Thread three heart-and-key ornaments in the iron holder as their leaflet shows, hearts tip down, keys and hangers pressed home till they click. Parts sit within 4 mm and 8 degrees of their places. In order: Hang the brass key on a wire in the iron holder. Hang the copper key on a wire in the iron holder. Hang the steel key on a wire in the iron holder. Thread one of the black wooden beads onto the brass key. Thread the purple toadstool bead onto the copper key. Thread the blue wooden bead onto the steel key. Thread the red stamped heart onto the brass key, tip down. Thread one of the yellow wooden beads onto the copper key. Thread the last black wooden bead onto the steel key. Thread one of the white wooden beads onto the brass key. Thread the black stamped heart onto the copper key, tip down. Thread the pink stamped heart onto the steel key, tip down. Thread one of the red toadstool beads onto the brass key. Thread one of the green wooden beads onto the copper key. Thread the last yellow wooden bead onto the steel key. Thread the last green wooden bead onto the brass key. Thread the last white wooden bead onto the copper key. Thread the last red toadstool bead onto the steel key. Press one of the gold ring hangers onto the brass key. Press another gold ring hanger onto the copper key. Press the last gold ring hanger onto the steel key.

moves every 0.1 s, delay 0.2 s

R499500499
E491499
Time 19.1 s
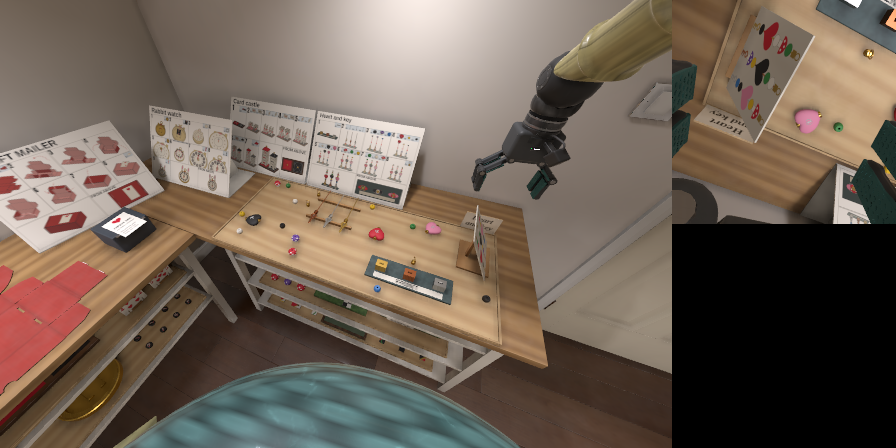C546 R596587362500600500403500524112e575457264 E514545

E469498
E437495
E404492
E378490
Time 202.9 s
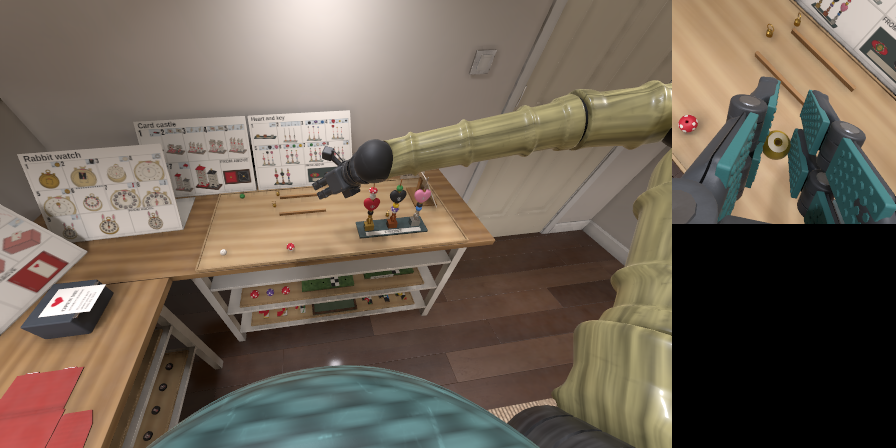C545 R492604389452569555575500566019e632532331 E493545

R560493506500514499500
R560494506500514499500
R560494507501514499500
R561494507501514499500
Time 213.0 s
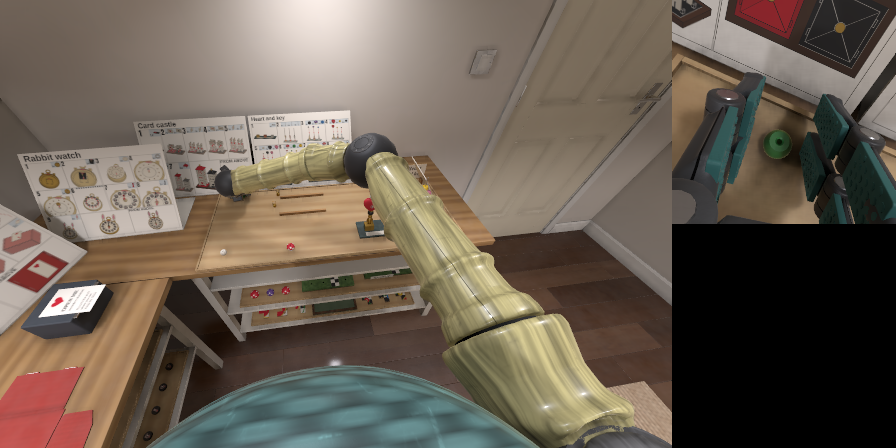C545 R400650447477567571595500531038e517569364 E493545

hold
hold
R500497500
R500491500500500500494
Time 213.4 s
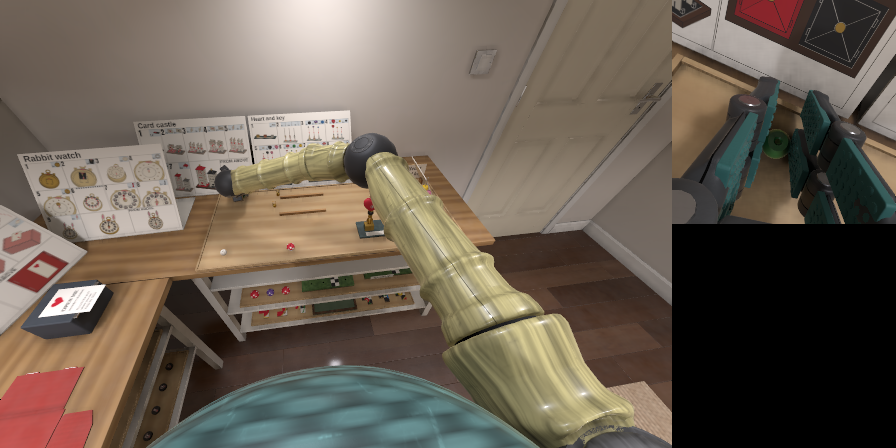C545 R400651447477567571595500531019e517569364 E493545

R502481499
R506470496500501500500
R517463492
R530462487500502500500
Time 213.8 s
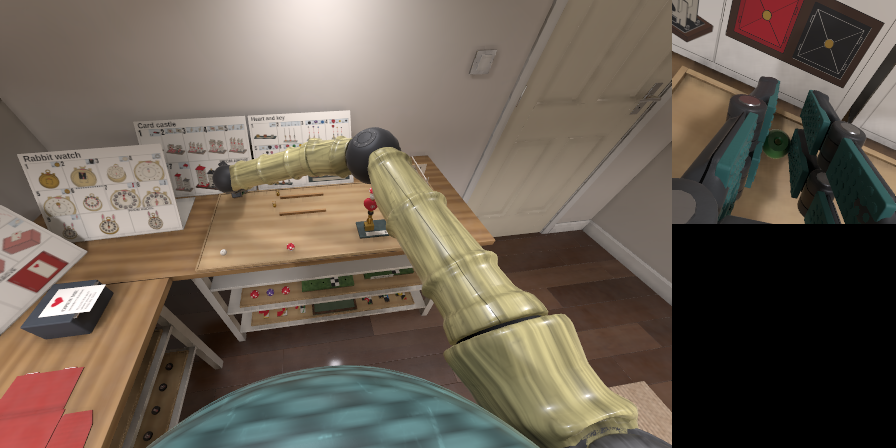C545 R400644446477567571595500531019e518566364 E493545

R540465483500502500500
R546470480500502500500
R549474479499502500500
R550478479499502500500
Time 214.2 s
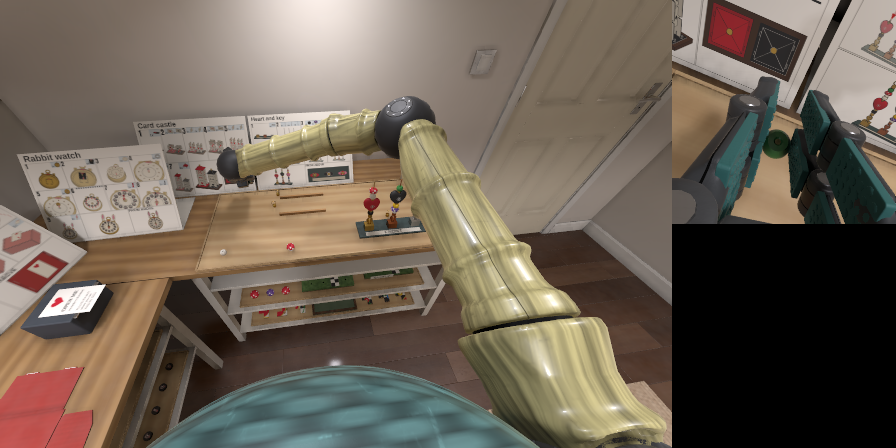C545 R414628440479566572596500528019e532552365 E493545

R551480479499502499500
R552482478499502499500
R552483478499502500500
R552484478499502500500
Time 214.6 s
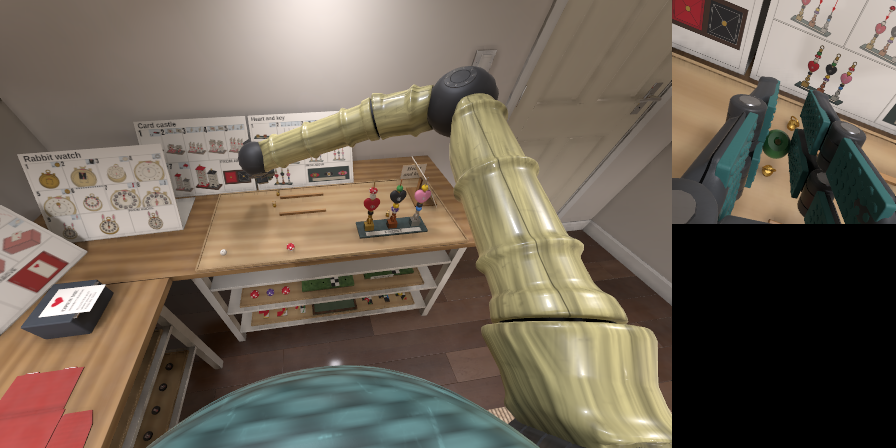C545 R436618430481566572597500526019e554540364 E493545

R553485478499502499500
R553486478499502499500e553485483
R553486478e553488481
R553487478499502499500
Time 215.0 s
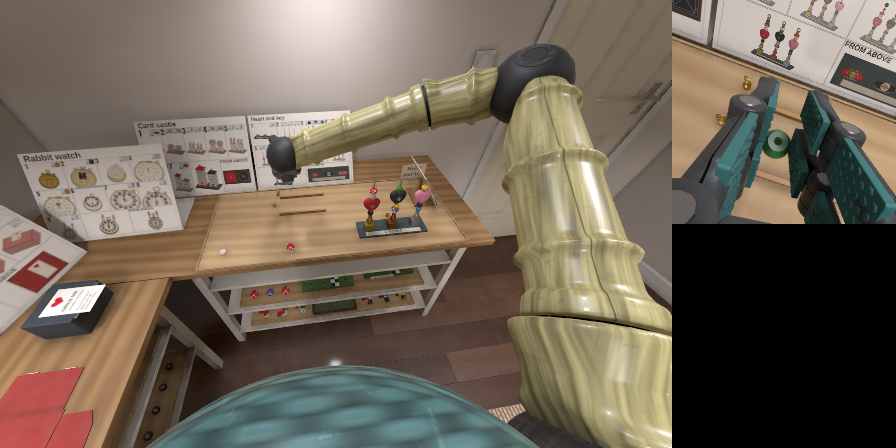C545 R459611420482567573597500524019e577531359 E493545

R553487477
R553488476500502500500
R554488477500503500500
R554488477499503499500
